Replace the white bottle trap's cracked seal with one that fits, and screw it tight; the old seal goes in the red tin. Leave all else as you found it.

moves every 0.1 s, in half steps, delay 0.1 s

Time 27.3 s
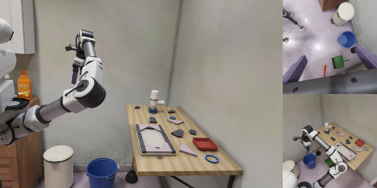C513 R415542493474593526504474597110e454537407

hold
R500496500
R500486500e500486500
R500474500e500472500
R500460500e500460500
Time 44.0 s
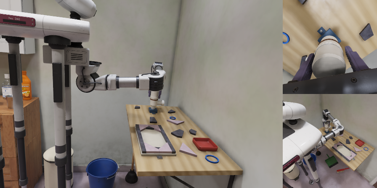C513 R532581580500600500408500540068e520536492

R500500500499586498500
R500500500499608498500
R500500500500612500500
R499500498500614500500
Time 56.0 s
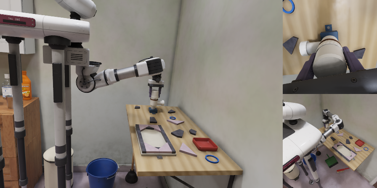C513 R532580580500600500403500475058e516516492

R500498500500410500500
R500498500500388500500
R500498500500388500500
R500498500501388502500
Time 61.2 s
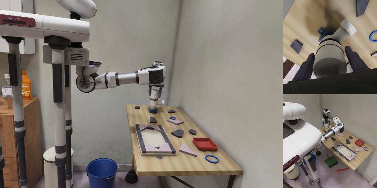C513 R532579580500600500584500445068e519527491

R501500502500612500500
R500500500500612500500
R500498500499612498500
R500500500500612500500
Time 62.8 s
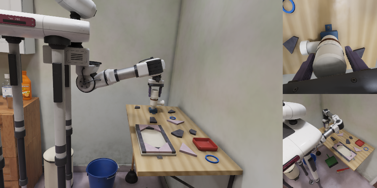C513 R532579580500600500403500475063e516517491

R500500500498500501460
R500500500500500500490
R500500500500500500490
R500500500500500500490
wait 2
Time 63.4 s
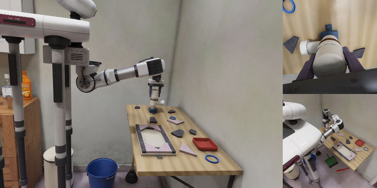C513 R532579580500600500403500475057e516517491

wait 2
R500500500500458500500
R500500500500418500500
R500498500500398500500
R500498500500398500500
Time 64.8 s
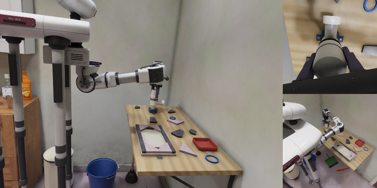C513 R532579580500600500549500413057e519526491

R501496502500396500500
R500496500500402500500
R500500500501438502500
R500500500500476500500
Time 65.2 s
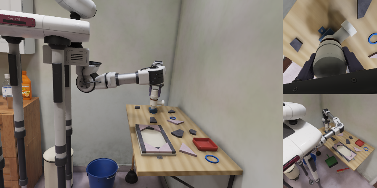C513 R532578580500600500594500465057e519528491

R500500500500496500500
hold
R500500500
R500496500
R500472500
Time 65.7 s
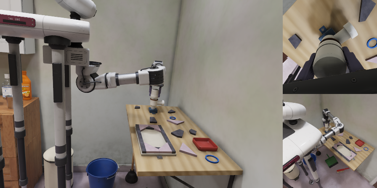C513 R532578580500600500595500469057e519529491

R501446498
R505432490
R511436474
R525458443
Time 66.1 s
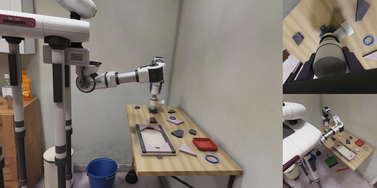C513 R532570579500600500595500469058e518524491

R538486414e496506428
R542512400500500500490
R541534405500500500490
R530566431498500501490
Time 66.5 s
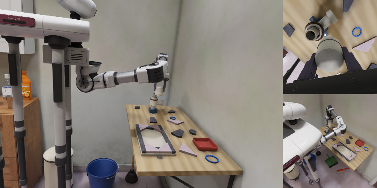C513 R539565564500600500595500469054e517524478

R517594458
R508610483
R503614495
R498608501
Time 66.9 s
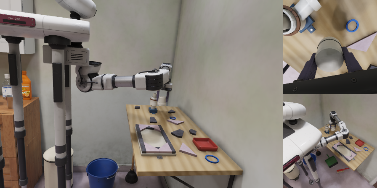C513 R543582554500600499595500469054e517533468

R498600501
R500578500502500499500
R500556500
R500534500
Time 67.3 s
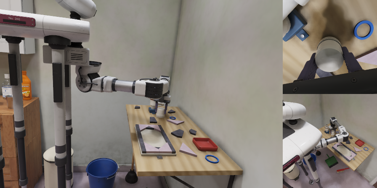C513 R543603554500600500595500469054e517542468

R499538498498500501523
R499532498
hold
hold
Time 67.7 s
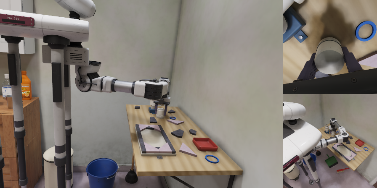C513 R543604554501600501595499469055e517543467

R494532502
hold
hold
hold
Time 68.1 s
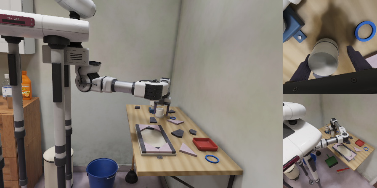C513 R544604554500600501595501469076e517544467

hold
hold
hold
hold
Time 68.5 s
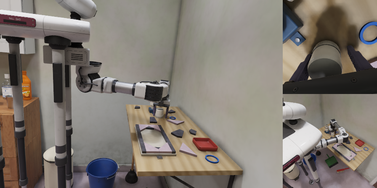C513 R543608554500600500595500469077e517545468

hold
hold
R501500498
hold
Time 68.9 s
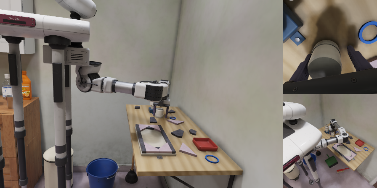C513 R543608554500600500595500469077e517545468

hold
hold
R500474500
R500446500
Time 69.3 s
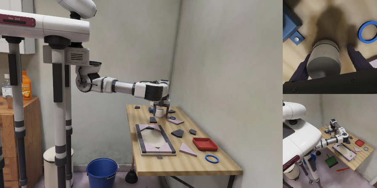C513 R543608554500600500595500469077e517545467

R500418500e498464501
R500404500e498460501
R500396500
R501392502
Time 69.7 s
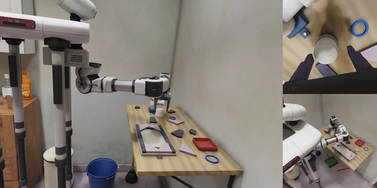C513 R543594554500600500595500469077e517539467

R496400507
R494404516502502499500
R491430526509512495500
R489458532516522491500
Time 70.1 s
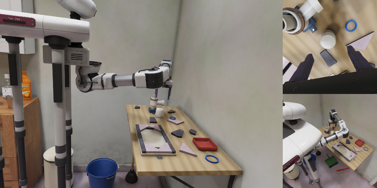C513 R543572555501600501595499469077e516528470

R486478539521526488500
R486488544521526486500
R484492546521526486500
R482494547521526486500
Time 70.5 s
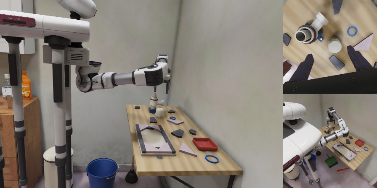C513 R540566563510599512588497453077e515525469

R482496547523526485500
R482496547523526485500
R484498544521526486500
R485498542521526488500
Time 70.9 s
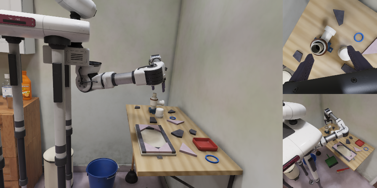C513 R536565572523594524578497437077e515524469

R488506537518522489500
R490514530514518492500
R493528519
R496536507
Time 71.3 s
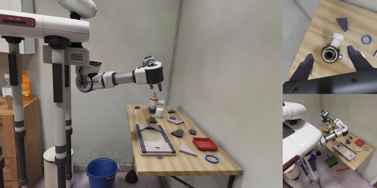C513 R534566580535588531566500425077e516524472

R499526502499500498500
hold
R500500500500500500500
hold
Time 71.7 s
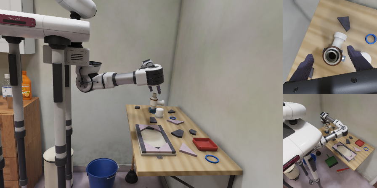C513 R533571581537588531565500424077e517525473

R499504498500500500497
R499524498
R499544496
R501558498
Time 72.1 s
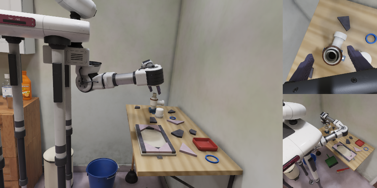C513 R533572581537588531565500424077e517526473

R499560498
R498554501
R498542501
R500524500
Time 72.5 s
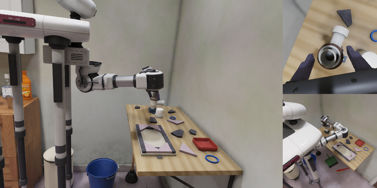C513 R533584581537588531565500424074e518532472

hold
hold
R500498500500500500461
hold
hold
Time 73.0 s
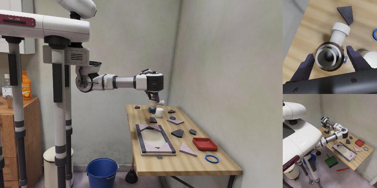C513 R533587581537588531565500424074e518533472

hold
hold
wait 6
R498500501
hold
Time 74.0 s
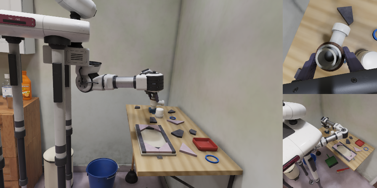C513 R533587581537588531565500424058e518533472

hold
hold
R500474500
R502446499
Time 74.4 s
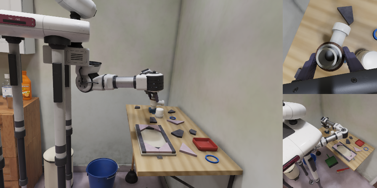C513 R533587581537588531565500424058e518533472

R502426499
R501422498
R502422493
R508428483500502500500
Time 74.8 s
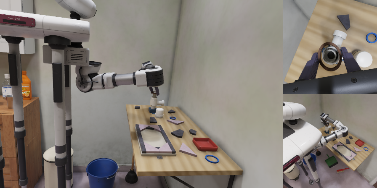C513 R533572580537588531565500424042e517527472

R523452456500510500500
R525478451500512500500
R516496468
Re500508494
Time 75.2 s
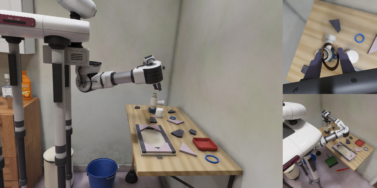C513 R537563573538588529561500421036e514522467

hold
hold
hold
R512500476500506500500
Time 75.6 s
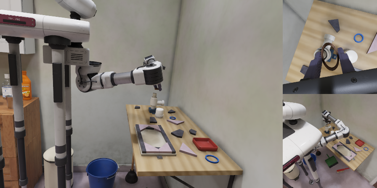C513 R537563573538588529561500421036e514523466

R525500449500512500500
R540498422500516500500
R544498408500520500500
R548500401500522500500
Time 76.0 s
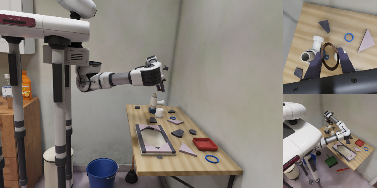C513 R543563561541588526554500416036e511524459

R550500400500522500500
R550504400500520500500
R550508400500520500500
R550514398500522500500
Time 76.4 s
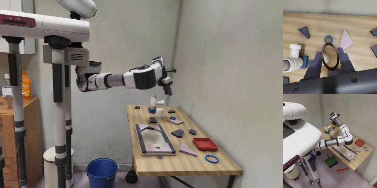C513 R553564540544588520541500409036e504525444

R550516400498522501500
R546522401498522501500
R547528403500524500500
R547530403500524500500
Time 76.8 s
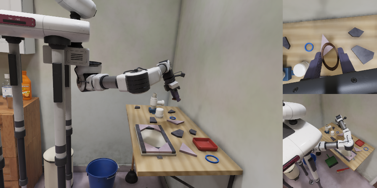C513 R563568520546588512526500403036e497528434

R547530403500522500500
R547530403500522500500
R547532403500522500500
R547532403498520501500
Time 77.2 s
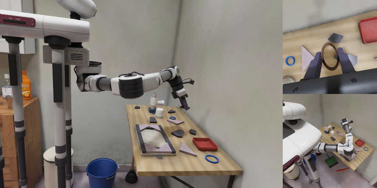C513 R573574500548588505510501400036e491532426

R547532403498520499500
R545530404500522500500
R545530404500522500500e485526485
R544528408500520500500
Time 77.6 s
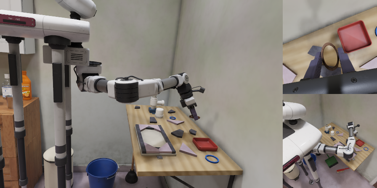C513 R582580480547588498495500400036e487536422

R539528418499518498500
R531522435499514498500
R522514452500510500500
R512506476500506500500
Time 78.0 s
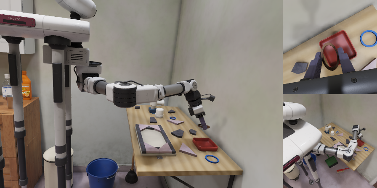C513 R590585464547588492483500401036e485540421

R504502493
hold
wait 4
R501500502
hold
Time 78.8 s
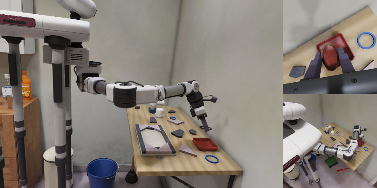C513 R591586462547588491482500402036e486541421

hold
hold
R503516495500492500500
R504534491500482500500
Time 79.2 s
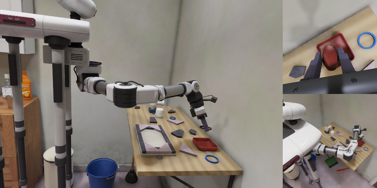C513 R591586462547588492482500402036e486540421

R505550488500474500500
R505556490500470500500
R505560494500474500500
R503560497500482500500
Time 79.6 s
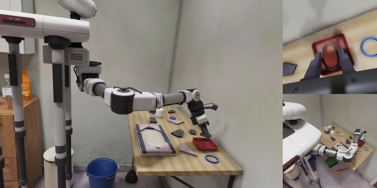C513 R592596460548588500500500400036e484546420

R502556499500486500500
R500546500500490500524
R500528500
hold
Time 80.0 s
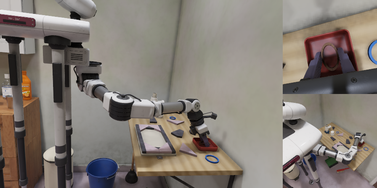C513 R592607460547588504509500400036e483553419

hold
hold
hold
hold
